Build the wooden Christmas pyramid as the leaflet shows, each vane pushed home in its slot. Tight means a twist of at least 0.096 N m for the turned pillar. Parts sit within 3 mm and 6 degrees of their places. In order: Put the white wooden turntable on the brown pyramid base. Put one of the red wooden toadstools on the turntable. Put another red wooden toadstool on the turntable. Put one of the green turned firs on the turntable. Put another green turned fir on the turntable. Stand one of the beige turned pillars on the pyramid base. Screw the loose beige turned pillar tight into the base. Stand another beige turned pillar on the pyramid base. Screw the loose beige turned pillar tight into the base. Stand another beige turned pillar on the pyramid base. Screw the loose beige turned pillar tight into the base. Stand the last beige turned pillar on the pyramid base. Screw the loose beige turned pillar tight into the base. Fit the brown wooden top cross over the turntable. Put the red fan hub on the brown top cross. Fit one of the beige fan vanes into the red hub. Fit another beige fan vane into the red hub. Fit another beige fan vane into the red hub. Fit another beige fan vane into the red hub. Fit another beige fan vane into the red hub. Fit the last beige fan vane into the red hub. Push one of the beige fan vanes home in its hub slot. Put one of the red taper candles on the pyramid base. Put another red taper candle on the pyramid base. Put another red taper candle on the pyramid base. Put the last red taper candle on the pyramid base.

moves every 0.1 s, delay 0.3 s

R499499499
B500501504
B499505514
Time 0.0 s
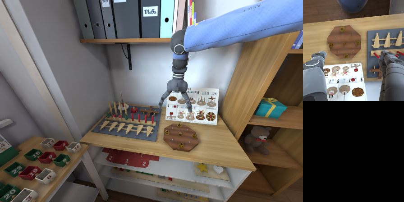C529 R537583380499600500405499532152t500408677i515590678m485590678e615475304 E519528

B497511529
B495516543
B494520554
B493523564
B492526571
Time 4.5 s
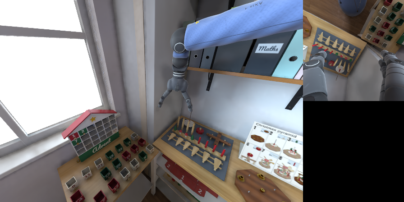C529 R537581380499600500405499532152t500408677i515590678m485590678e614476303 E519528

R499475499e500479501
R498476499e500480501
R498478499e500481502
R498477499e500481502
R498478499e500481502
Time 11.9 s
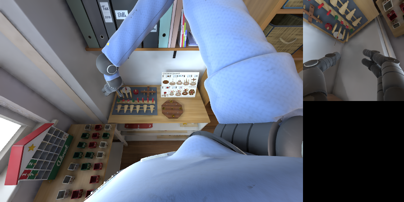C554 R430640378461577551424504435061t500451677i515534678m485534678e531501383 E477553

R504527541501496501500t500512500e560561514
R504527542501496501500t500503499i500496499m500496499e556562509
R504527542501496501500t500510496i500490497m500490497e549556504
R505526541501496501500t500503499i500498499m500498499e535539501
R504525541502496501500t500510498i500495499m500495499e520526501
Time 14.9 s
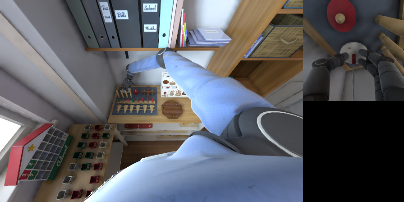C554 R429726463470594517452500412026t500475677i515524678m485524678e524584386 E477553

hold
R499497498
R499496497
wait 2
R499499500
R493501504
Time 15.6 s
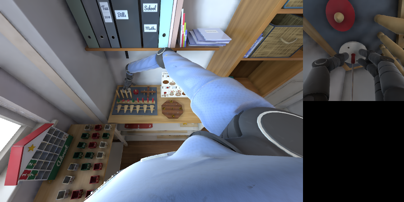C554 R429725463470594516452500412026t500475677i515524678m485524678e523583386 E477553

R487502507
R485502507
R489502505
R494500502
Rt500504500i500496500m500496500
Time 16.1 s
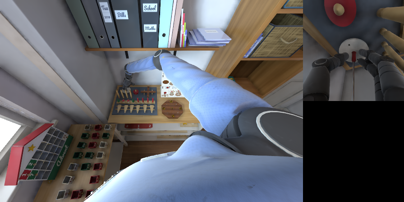C554 R425726465470594516452500412026t500475677i515524678m485524678e519586384 E477553

R500497499t500505500
Rt500505500i500496500m500496500
Rt500505500i500496500m500496500
Rt500505500i500496500m500496500
Rt500505500i500496500m500496500
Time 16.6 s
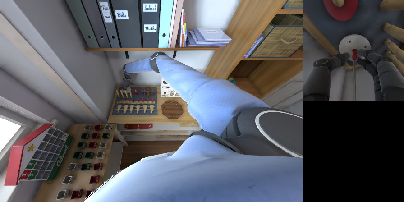C554 R423727467470594516452500412019t500479677i515520678m485521678e514588382 E477553

Rt500505500i500496500m500496500
Rt500505500i500496500m500496500
Rt500505500i500496500m500496500
Rt500501500i500496500m500495500
Rt500501500i500500501m500499500
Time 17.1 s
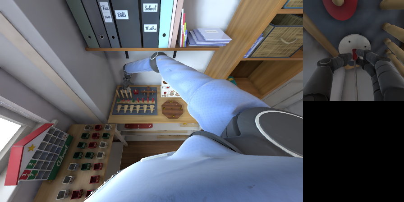C554 R423727467470594516452500412008t500485677i515516678m485516678e514588382 E477553

Rt500504498i500499499m500498499
R500499498t500507497i500497498m500497498
Rt500508497i500496498m500495498
Ri500495498
hold
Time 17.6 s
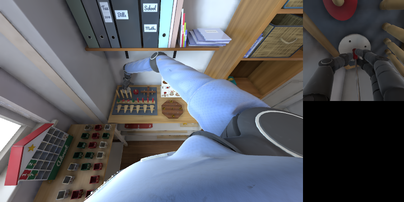C554 R423727467470594516452500412003t500488677i515513678m485513678e514588382 E477553

R500497498t500505498i500496499
R500491498t500504498i500497499m500497499
R500485498
R500480498502500501500t500505498m500496498
R502481498505500502500i500496499
R506478495509500503500t500505498
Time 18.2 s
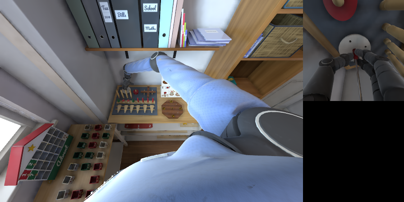C554 R423726467470594516452500412001t500490676i515512678m485513678e514587383 E477553

R511473493514500504500t500505498m500496499e549486513
R521469488517499505500e563482513
R532468482517499505500t500506498
R541470477515499504500i500496498m500495498
R549474473512499502500
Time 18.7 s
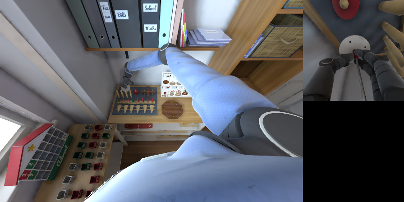C554 R426716466467590529452510413000t500491676i515512678m485512678e531578389 E477553

R556480470509499501500e563482499
R559484469507499500500
R560488469504499499500
R561492469502499498500e558491489
R560496468500499498500e555491487
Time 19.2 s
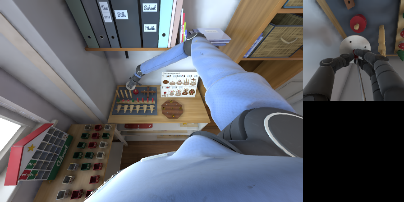C554 R447701455462578550451529418000t500491676i515512677m485512678e566566392 E477553

R560499467499499497500e551490486
R559502466497499497500e550492484
R559505466495499496500e548494482
R559507467494498495500e547493481
R559509467493497494500e544493480
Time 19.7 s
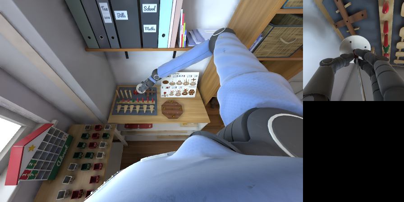C554 R479697438464577553453534418000t500491676i515512677m485512678e596559386 E477553

R559510468491497494500e542493479
R559508469491496494500e541491478
R560507470491496494500e541494474
R559506470490495493500
R558506472490495493500e553519460
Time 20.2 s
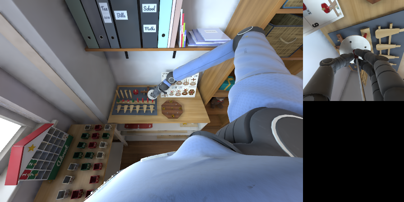C554 R510702421468585543459529413000t500491676i515512677m485512678e620555376 E477553

R556509474489494493500e552532456
R557512475488494493500e541523463
R547513480488494493500e518507483
R535516485488494493500
R521518491489495493500
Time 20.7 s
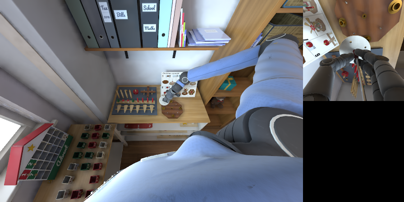C554 R540706406475593526470518406000t500491676i515512677m485512678e645559358 E477553

R511518496490496494500e484510514
R504515498494498496500e489513509
R501510498e494511504
R500504498e497505502
Re498504501
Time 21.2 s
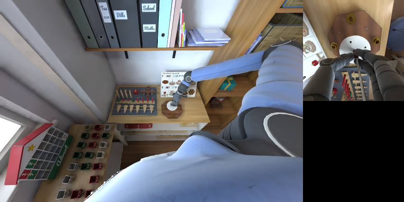C554 R557715399484599505480502402000t500491676i515512677m485512678e647563356 E477553

hold
hold
hold
hold
hold
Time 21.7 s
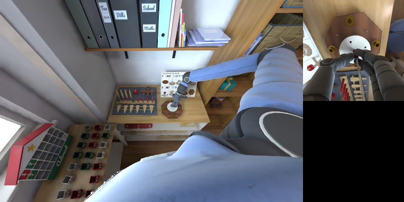C554 R558718398485599503481500402000t500491676i515512677m485512678e646566357 E477553

hold
hold
R500499501498500500500
R501499504495500501500
R501500505494500501500
R502500504495500501500
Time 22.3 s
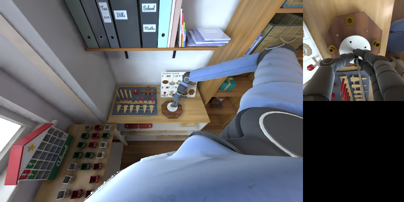C554 R558718398485599503481500402000t500491676i515512677m485512678e646566357 E477553

R501499502
R500498500499500500500
hold
hold
hold
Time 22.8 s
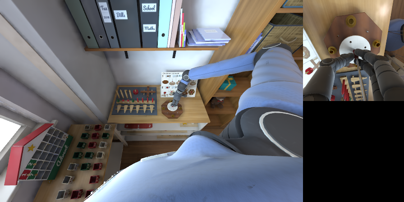C554 R558719400484599495481492402000t500491676i515512677m485512678e644566358 E477553

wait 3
R500498498
R500499498
hold
R500499499
R500499499
hold
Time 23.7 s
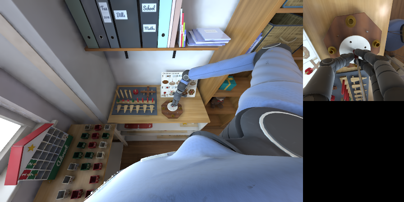C554 R558719400484599495481492402000t500491676i515512677m485512678e643566359 E477553

R499499499
R499499499
R499500499
hold
hold
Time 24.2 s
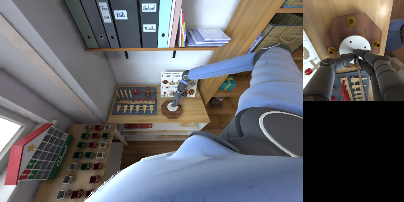C554 R558720401484599495481492402000t500491676i515512677m485512678e643566359 E477553

R499499498
hold
R500500499
R500501499
R499502499
R499502499
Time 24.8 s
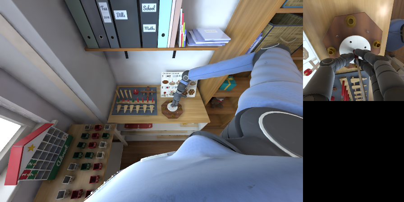C554 R558720400484599495481492402000t500491676i515512677m485512678e643567359 E477553

R500502499
R500502498
R500502498
hold
hold
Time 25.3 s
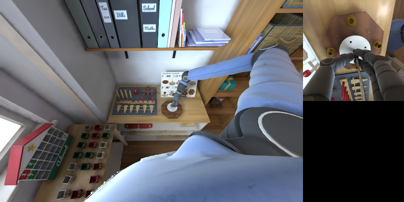C554 R558722401484599495481492402000t500491676i515511677m485512678e642567359 E477553

hold
R499499499
R499500499i500496499
Rt500499499i500501500m500500499
R500499499t500487500i500511500m500510500
Rt500479501i500517501m500516501
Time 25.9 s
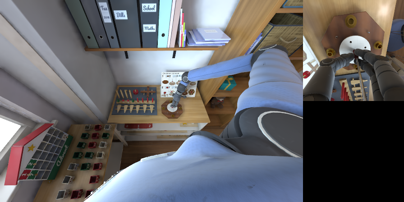C554 R558723400484599495481492402000t500491676i515511677m485512678e642568360 E477553

Rt500481501i500517501m500517501
hold
Ri500504500m500504500
hold
R501498498i500499500m500499500
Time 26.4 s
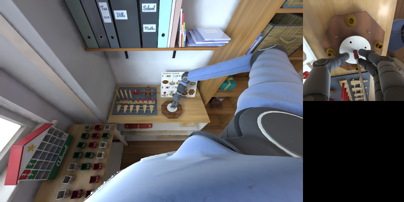C554 R558724401484599495481492402029t500474677i515525678m485525678e642568360 E477553

R508497497
R516496495
R517495495500499501500
R513493495
R499487495500498501500e504494497
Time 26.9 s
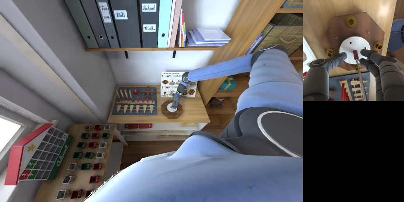C554 R559723400484599495481492402037t500470677i515529678m485529678e643568359 E477553

R484479495500498501500e499492502
R468469495501499501500e496491505
R457461494502500501500e494490507
R451457494503501501500
R447457494503502500500
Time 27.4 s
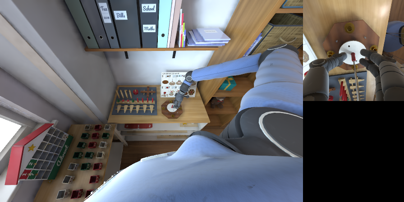C554 R562719398482598494483491402037t500470677i515528678m485529678e647565356 E477553

R444459495502503500500
R443462496502504500500e470492524
R440466499502505500500e466489527
R438470501501506500500
R436477504500507499500
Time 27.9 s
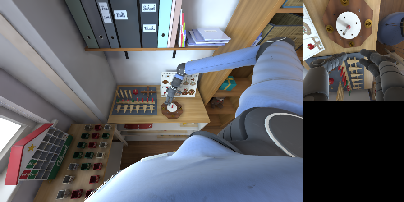C554 R537697396481598500481496402037t500470677i515528678m485529678e641560362 E477553

R434485508500507499500
R434495511500507499500e439501531
R435503514499507500500e436503528
R436509516500507500500e439510523
R438514518500507501500e441517518
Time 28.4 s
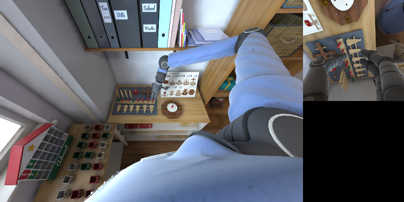C554 R504684398482598504470498405037t500470677i515528678m485529678e617557378 E477553

R439518519501507502500e443519514
R440522519501506502500
R442524519502506503500
R443527520503505503500
R448532519503504503500
